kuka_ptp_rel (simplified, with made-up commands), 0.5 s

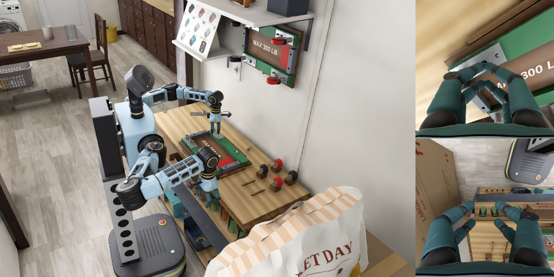R joints 82 127 -63 133 -73 100 90, 232 -451 162, 1 0 -100, -16 99 0, 33, tips 19 -25 131, 19 25 131, -19 25 131, -19 -25 131. L joints 84 34 -79 90 -95 98 -56, 508 130 81, 0 0 -100, -37 -93 0, 0, tips 19 7 131, 19 -8 131, -19 -6 131, -19 6 131. Torso joints 596. Base. Camera -127 -1345 1129, 31 77 -57, 93 -37 1

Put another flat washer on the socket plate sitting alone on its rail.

L: PTP_REL {A1 -0.17, A2 -0.11, A3 -0.12, A4 -0.05, A5 -0.14, A6 -0.20, A7 0.04}
L: GRIP(0.1)
